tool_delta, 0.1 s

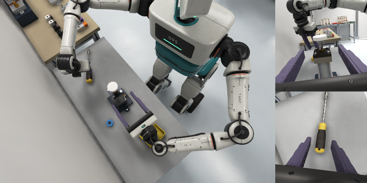R -366 872 478, -7 94 34, 99 3 11, 54. L -135 789 274, -60 0 80, 80 -1 60, 90. Base. Camera 961, -8 92 37, 100 9 0

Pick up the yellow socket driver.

R490499503498524499500 L499500500 B500500500
